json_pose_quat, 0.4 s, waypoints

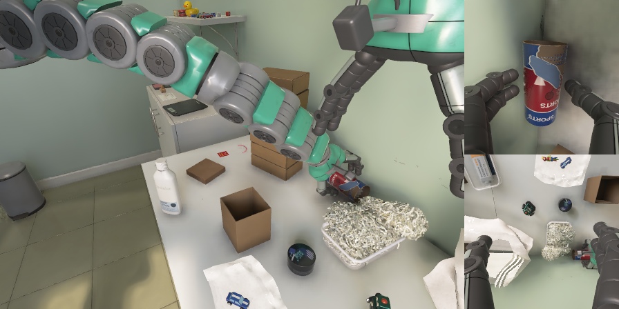R 685 -197 321, 0 0 -100, -10 100 0, 126, tips 0 -75 146, 12 74 147, -12 74 147. L 917 27 42, 68 2 -73, -73 -2 -68, 59, tips 0 39 146, 12 -37 147, -12 -37 147. Camera 458 -348 458, 32 80 -52, 91 -40 -6
{"right": {"position": [0.685, -0.197, 0.321], "rotation": [0.000, -0.048, 0.999, 0.000], "gripper": 0.126, "thumb": [0.000, -0.075, 0.146], "index": [0.012, 0.074, 0.147], "middle": [-0.012, 0.074, 0.147]}, "left": {"position": [0.917, 0.027, 0.042], "rotation": [0.262, -0.666, 0.649, -0.256], "gripper": 0.059, "thumb": [0.000, 0.039, 0.146], "index": [0.012, -0.037, 0.147], "middle": [-0.012, -0.037, 0.147]}}

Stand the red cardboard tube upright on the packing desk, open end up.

{"left": {"position": [0.918, 0.028, 0.041], "rotation": [0.263, -0.666, 0.649, -0.256], "gripper": 0.050, "thumb": [0.000, 0.034, 0.146], "index": [0.012, -0.032, 0.147], "middle": [-0.012, -0.032, 0.147]}}
